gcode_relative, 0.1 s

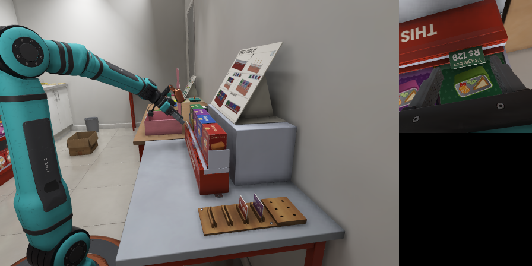R 386 542 135, 70 16 -70, -22 98 0, 73. Camera 563 -544 399, -8 95 -29, 100 7 -2

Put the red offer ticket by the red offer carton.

G91 G1 X-11.9 Y-20.2 Z1.9 A-1.3 B1.4 C0.5 S73.1
